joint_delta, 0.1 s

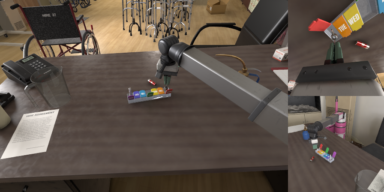R joints 66 97 259 279 0 -97 55, 381 -975 66, -1 0 -100, 86 -51 -1, 2. Camera 620 -332 559, -13 -75 -65, -97 22 -5

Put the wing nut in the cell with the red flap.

R500498501501500502500498
